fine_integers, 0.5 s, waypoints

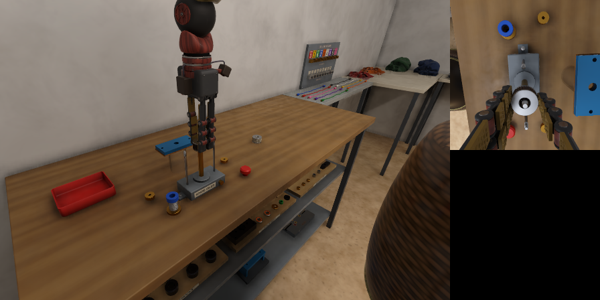R 536 311 151, 1 0 -100, 97 25 1, 36. Camera 52 501 409, 77 -42 -49, -47 -88 1
53633,31149,15143,19187,24824,139,3609

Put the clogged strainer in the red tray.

54330,33643,19612,20077,24117,128,3282
